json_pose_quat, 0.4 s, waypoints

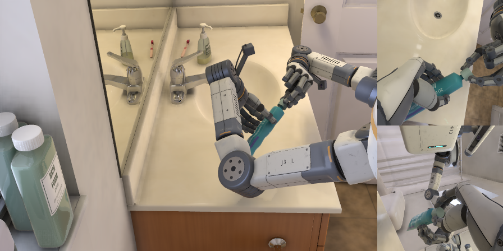R 438 -45 187, -7 90 -43, -77 23 60, 17, tips 15 30 124, 23 60 125, 6 64 125, -10 43 56, -22 42 51. L 442 25 161, -60 -48 -64, -79 26 56, 36, tips 15 -21 124, 20 -70 125, 4 -72 125, -12 -73 122, -28 -69 109. Camera -193 802 820, 65 -52 -56, -65 -76 -5
{"right": {"position": [0.438, -0.045, 0.187], "rotation": [0.198, -0.376, 0.757, 0.495], "gripper": 0.017, "thumb": [0.015, 0.030, 0.124], "index": [0.023, 0.060, 0.125], "middle": [0.006, 0.064, 0.125], "ring": [-0.010, 0.043, 0.056], "little": [-0.022, 0.042, 0.051]}, "left": {"position": [0.442, 0.025, 0.161], "rotation": [0.426, 0.609, -0.669, -0.029], "gripper": 0.036, "thumb": [0.015, -0.021, 0.124], "index": [0.020, -0.070, 0.125], "middle": [0.004, -0.072, 0.125], "ring": [-0.012, -0.073, 0.122], "little": [-0.028, -0.069, 0.109]}}

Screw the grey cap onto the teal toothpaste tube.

{"right": {"position": [0.437, -0.040, 0.185], "rotation": [0.160, -0.320, 0.784, 0.507], "gripper": 0.002, "thumb": [0.016, 0.042, 0.121], "index": [0.022, 0.055, 0.123], "middle": [0.006, 0.057, 0.123]}, "left": {"rotation": [0.425, 0.609, -0.669, -0.029], "gripper": 0.021, "thumb": [0.016, -0.056, 0.112], "index": [0.020, -0.050, 0.120], "middle": [0.004, -0.062, 0.122], "ring": [-0.012, -0.068, 0.121], "little": [-0.028, -0.068, 0.109]}}
